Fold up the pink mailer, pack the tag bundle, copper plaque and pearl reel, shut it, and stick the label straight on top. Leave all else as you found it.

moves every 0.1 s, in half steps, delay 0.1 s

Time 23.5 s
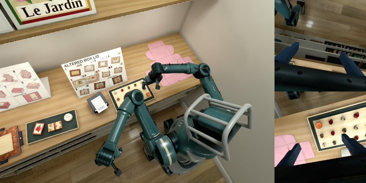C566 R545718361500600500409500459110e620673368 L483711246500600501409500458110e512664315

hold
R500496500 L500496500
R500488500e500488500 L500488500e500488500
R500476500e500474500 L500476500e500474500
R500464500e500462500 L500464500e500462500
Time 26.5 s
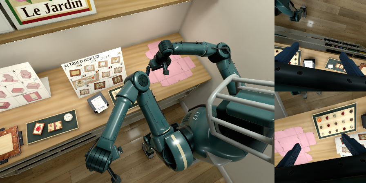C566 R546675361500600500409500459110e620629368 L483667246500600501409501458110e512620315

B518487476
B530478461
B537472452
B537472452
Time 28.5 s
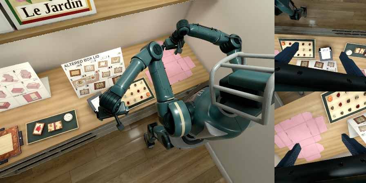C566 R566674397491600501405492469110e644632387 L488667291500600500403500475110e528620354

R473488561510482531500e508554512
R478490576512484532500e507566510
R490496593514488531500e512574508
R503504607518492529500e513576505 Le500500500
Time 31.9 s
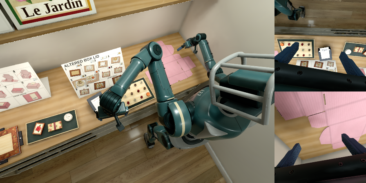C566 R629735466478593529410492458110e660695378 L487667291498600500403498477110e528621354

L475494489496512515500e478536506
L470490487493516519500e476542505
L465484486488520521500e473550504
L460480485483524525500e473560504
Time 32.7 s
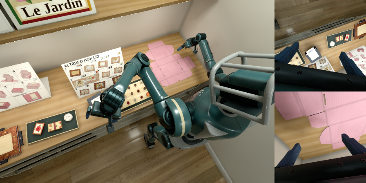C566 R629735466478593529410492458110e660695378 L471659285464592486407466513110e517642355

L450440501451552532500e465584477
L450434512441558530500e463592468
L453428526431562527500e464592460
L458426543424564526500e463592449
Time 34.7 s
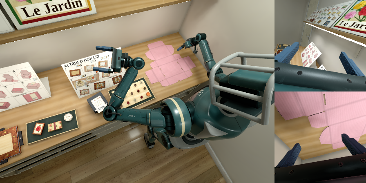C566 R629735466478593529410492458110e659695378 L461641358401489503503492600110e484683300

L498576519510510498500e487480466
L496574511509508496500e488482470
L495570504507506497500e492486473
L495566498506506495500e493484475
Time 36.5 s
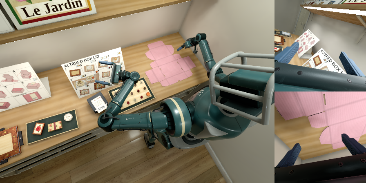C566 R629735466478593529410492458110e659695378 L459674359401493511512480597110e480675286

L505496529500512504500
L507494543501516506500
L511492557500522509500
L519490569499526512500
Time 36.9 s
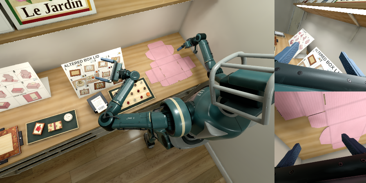C566 R629735466478593529410492458110e659695378 L460673366402490520521480596110e480676287

L525486579499532516500
L537484589498536519500
L547482597497540521500
L561480604495544527500
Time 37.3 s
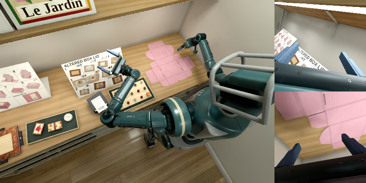C566 R629735466478593529410492458110e659695378 L466670383411480542545485588110e481680291

L575478609495546531500
L592480612492548535500
L610484610489552538500
L627488607487554543500
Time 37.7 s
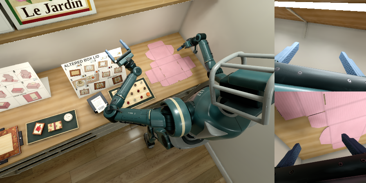C566 R629735466478593529410492458110e659695378 L482666406436465568572502569110e484684299

L641496600485554549500e520518544
L654508594484554551500e524518546
L664520583482554557500e525514548
L669532569481554559500e525508548
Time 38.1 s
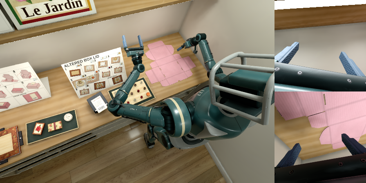C566 R629735466478593529410492458110e659695378 L511666426480459589586536536110e489687309

L669548556480552562500e527506549
L666562544479550565500e528502551
L657576531480546567500e528500551
L643586519480544567500e529498548
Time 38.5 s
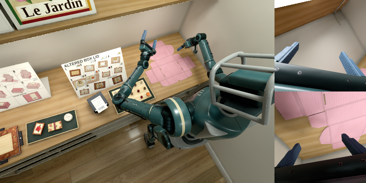C566 R629735466478593529410492458110e659695378 L546676438529474592567574500110e494689319

L626592510477542566500e528494546
L605596502477538566500e529492544
L584596496481534564500e528492542
L566594494482530561500e527490540
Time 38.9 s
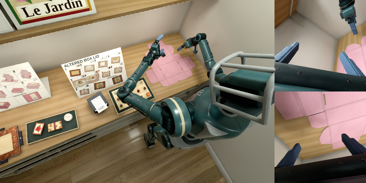C566 R629735466478593529410492458110e659695378 L571695440558508581523594474110e500688329

L549588491482526557500e526488537
L533580489482522552500e524488533
L519572489485520549500e522488527
L509560491487516543500e521490526
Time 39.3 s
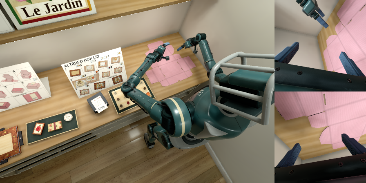C566 R629735466478593529410492458110e659695378 L580713438562542567479590463110e506686337

L501548493489512538500e518492520
L497540493490510531500e517494517
L495530494491508524500
L496520495495506518500
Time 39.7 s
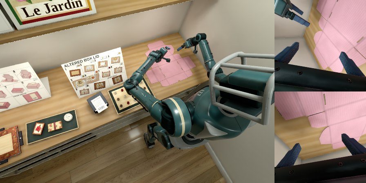C566 R629735466478593529410492458110e659695378 L580723436554562557454579459110e510684341

L497510499498502510500
L499506498498500505500
hold
hold
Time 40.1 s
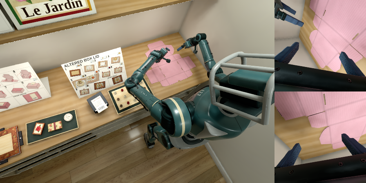C566 R629735466478593529410492458110e659695378 L580725436550566555448574459110e511683343

R502500499500500500489 L490508498497502512489
R503500501500500500478 L479516498493504528478
L472518497490506535500
R503502501500500500483 L472518497490506535478
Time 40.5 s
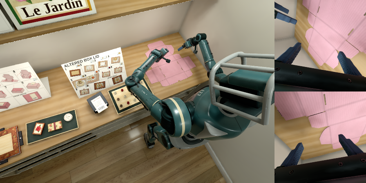C566 R630735466478593529410492458090e660695378 L577727435543574552438566457095e512681344

R504502500 L471518498490504535500
R504502500500500500487 L472518497492504535485
L471518496490504535500
R503502501500500500487 L470516496490504535487
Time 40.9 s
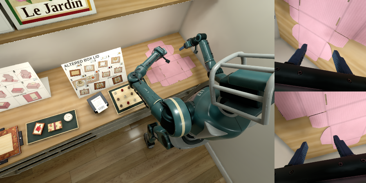C566 R630736466478593529410492458066e660695378 L571731435524586545422545456067e514677349

R503502501 L471516498490504535500
R504500500500500500487 L471516498492506535487
R503500501 L472514497492506535500
R503502501 L472512497491504533500
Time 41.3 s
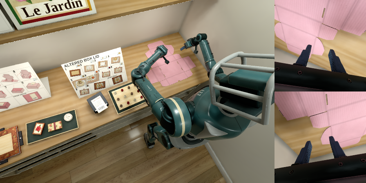C566 R631736466478593529410492458045e660695378 L565735434503592539412521457045e519673352

L483508497494502520500
hold
hold
hold
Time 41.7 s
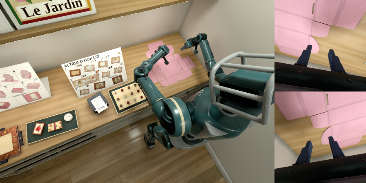C566 R631736466478593529410492458044e660695378 L562736434492593536410508458045e523672355

hold
hold
R502500499
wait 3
R503540501 L497540499e510514502
R503582501 L497578497e516530497
R504606500 L496598495e522542494
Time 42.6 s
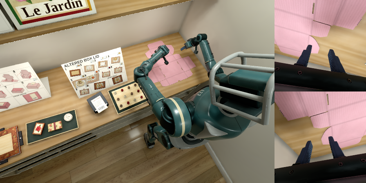C566 R632738466478593529410492458044e660695378 L562738434492593536410509458045e523672355

R503594503 L497590495
R503574501 L497570495
R500548500 L501544497
R500532500 L501528502
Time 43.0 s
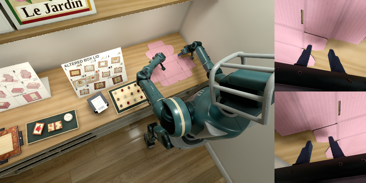C566 R632758466478593529410492457044e659695378 L561757433492593535410509458045e528681353

R499524498 L501522502
R497514499 L501514502
hold
L501504502498500501500
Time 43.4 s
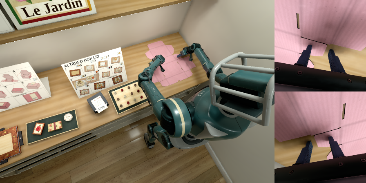C566 R632762466479593530410493458044e658694378 L561761433492593536410509458045e530683353

R497514499499500503500
hold
hold
R489510496 L509504505
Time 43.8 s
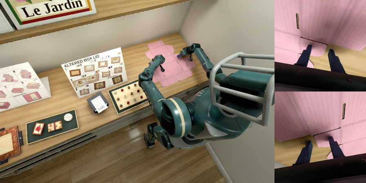C566 R632762466479593530409493458044e658695378 L561761433492593535410508458045e531683353

R481506491 L518504509
R475506489 L523504511
R477506489 L520504510
R483502492 L514500507
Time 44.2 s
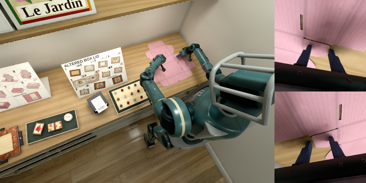C566 R631762465479593530409493458045e657696377 L563761434491593535410507457046e534683354

R489500494 L509498505
R489496496 L509494505
R490492493 L510490502
R496494486496500502500 L515490493500502496500
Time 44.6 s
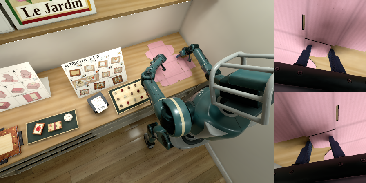C566 R630761465479593530410494458046e657697376 L564761434490593534410506457047e534683354

R503498474491500500500 L520494482497502495500
R512502459488498497500 L528498465492502493500
R519502445485498496500 L535500451487502491500e482498495
R524504432480498496500 L540502439482502489500e482498495
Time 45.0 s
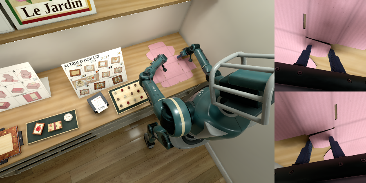C566 R632760461481595527409494458046e659700374 L566760430492595532410507458046e532683354

R526502428478498495500 L543500436482504489500
R524502429480498494500 L541500437483504488500
R521502435480498496500 L539500442485502487500
R516502449484498499500 L533500456489502490500
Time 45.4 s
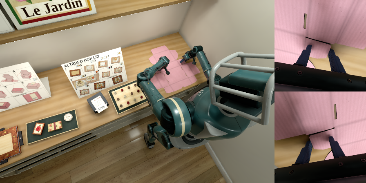C566 R638761448486598515409493458046e665707367 L572761417498598520409507458046e527683352

R507500464488500499500 L524498471491502491500
R501500478 L517498485
hold
R493502494497498503500
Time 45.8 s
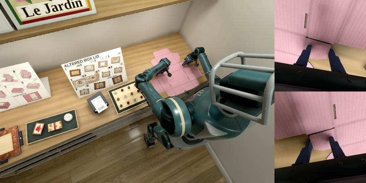C566 R642761440489599508409493459046e667710364 L576761410503599513410508458047e526685351

hold
R492500497
hold
R491498495 L510496502
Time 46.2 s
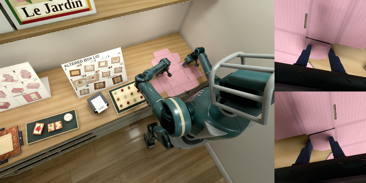C566 R642761440489599507409493458046e667710364 L576761410503599513409508458047e526685351

R491494495 L511490504
R489486494 L513482505
R485474491503500505500 L516470506
R480466490508500507500 L521462508
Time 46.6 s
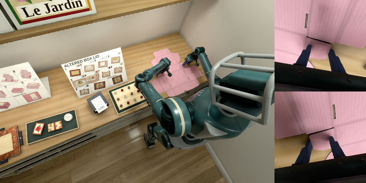C566 R642760440489599507409493458046e667710364 L576759410503599512409508458047e526684351

R471462485511502510500 L532458512
R460464481511502510500 L541462516
R454474477510500511500 L549470521e530484517
R449488475504500514495 L557482522505502491494e534490517
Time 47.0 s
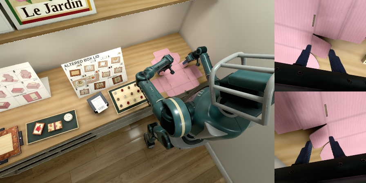C566 R638751439486598516409493459047e668713360 L579751412502599512409507458048e527681353

R445504472497500512500 L560500525505502487500
R443520471489498514493 L560518525506500484493
R445536472484496514500 L553536524506500484500
R451550476480498514495 L542550518506500484496
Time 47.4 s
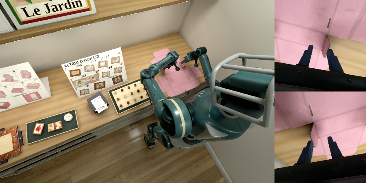C566 R629745435480596521409490459039e665714357 L590745416507599515410512459038e534678356

R460566481475498512500 L530562513504500485500
R476572487473496508500 L519568509502498486500
R479546492479494507500 L524538513507500486500
R485526491485496505500 L515528504507500490500
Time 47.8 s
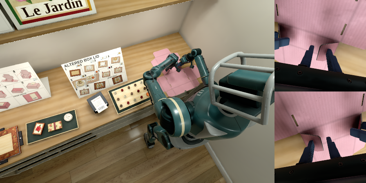C566 R621755431473596505411477460034e660715358 L597754420517597518412523459034e539684355

R491526495491498504500 L505526502504500494500
R496524500495500504500 L502524504502500495500
L501516502
R502504499501500502500 L497504499500500500497
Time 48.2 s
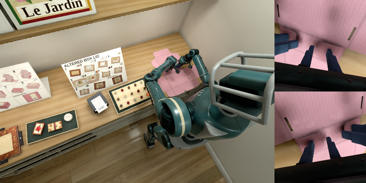C566 R619759430470595498413471460033e658713360 L599759421522595521413529460034e540687354

R508484503506502499500 L492484497497500503500
R519460507514504498500 L486460493496500506500
R532444512523506498500 L473446488496500511500e467466509
R540448515527506496497 L461448483495500513500e461464507
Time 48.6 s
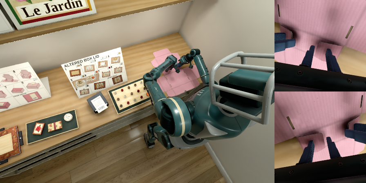C566 R620756431470595503412474460034e660714359 L597755420520596520412526460031e538686354

R547460520524504495500 L453460480495500513500e459472501
R545464521522504496497 L456466481494500511500e464478499
R527452512526504503497 L473454488e475474503
R510440502528506509497 L492442497
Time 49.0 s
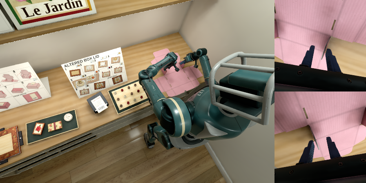C566 R629746434473594521410483459034e666717355 L589746416511598517410517459031e530679355

R502458499519504509500 L502458499
R500486500 L502486499
hold
R498500501
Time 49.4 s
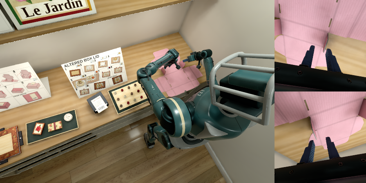C566 R631738435469589534410484459031e669719351 L588738415510598516410516459031e528676355

hold
hold
hold
R484514474487496506490 L512502488499516503503
R468528446475494512479 L521504475499530507504
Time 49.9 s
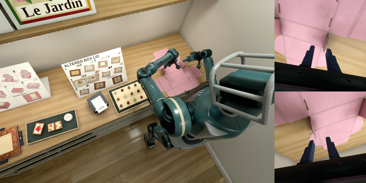C566 R630738434468589533410484459031e669719351 L588738415510598516410516460031e528676355

R460536433467492515500 L527506468500538509500
R461536434467492515480 L528506470499538507500
R463538440466492512500 L526506470499538507500
R469542448467490509500 L525506469499538507503
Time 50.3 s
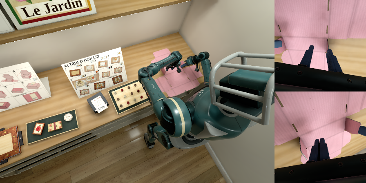C566 R622745421458590511415465460000e665720348 L594739409509599513402511485035e530676356

R480552467467488500500 L527504468499538507500
R494562487470488492500 L528504470499538507500e511492506
R499556498479490492500 L526506470499538507500e514492507
R502544499487494495500 L526506470499538507504e514492507
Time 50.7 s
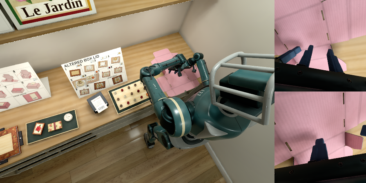C566 R619757415459590487418458463000e662719350 L599740403507599510401505513038e532675357

R502532499494496496500 L527504468499538507500e516496506
R504526500 L526504470501538506500
R503514501 L526506470499538507500
L526506470499536507503
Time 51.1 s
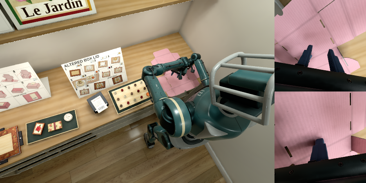C566 R619762415461590482418457462000e662717353 L604741396505599509408501540042e535674358

L527506472499536507500
L527506472499538507500
L526506470499538507500
L526506470499538507503
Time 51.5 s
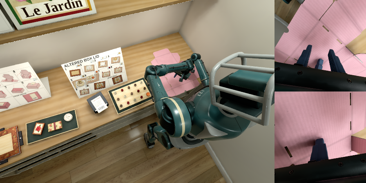C566 R619762415461590482418457462000e662717353 L610742390501600508422496563045e540674359

R503512501 L527504472499538507500
L526506470500538509500
L526510466502536510500
L529516462507534510504e533494505
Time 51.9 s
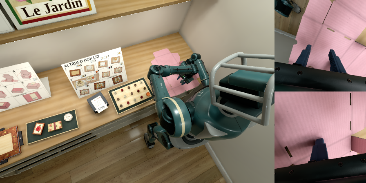C566 R619762415461590482418457462000e662717353 L615743383498600508443492582048e545674360

L531524457516526515500
L529532453525518517500
L527538450532510516500
L523538454531502514500e557532485
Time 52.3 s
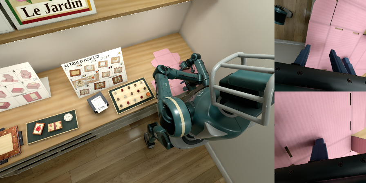C566 R619762415461590482418457462000e662717353 L621749373489597522459475588052e554674361

L515524471519500509500
L507508490508500503503
hold
hold
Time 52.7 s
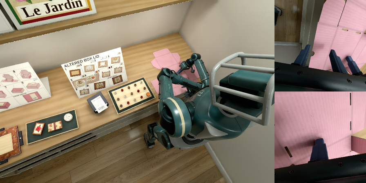C566 R619762415461590482418457462000e662717353 L624753368484593534461462584052e562678359

hold
L499502503498500501503
hold
hold
hold
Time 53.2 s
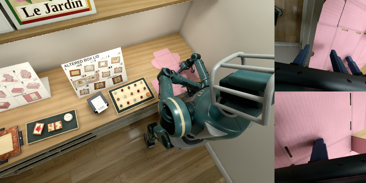C566 R619762415461590482418457462000e662717353 L624753369484593534462463585055e562678359

hold
R503514497 L498522501500498500500e496524491
R506514493 L494542501e492544482
L491550504e493542481
L493542510
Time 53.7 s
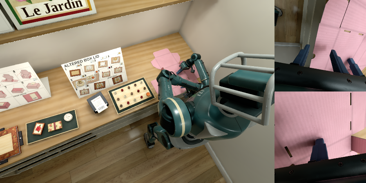C566 R619762415461590483418457462000e662718353 L623757368484593533461463584055e561683357

L490526522
L486508531
L487492528
L492482517
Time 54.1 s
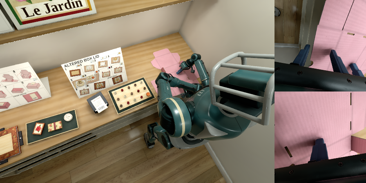C566 R619762415461590483418457462000e662718353 L621763372484593533461463584055e560685355

L494474516497500499497
L491470519494498496500
L490470522489498494496
L489470525485498491500
